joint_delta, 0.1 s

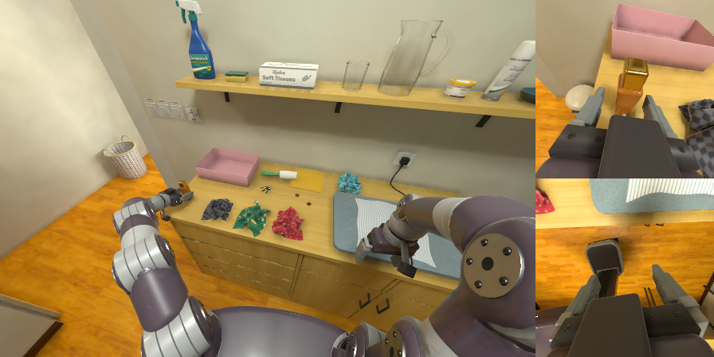R joints 21 -6 10 128 0 47 -21, 300 -279 1084, 0 0 -100, 0 -100 0, 94. L joints 46 63 24 46 88 49 -125, 619 524 933, 87 -19 -46, -22 -98 -1, 70. Torso joints 729. Base. Head 7 42. Camera 25 12 1613, 74 9 -67, 12 -99 0

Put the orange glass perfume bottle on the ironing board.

L500501499499499500501460
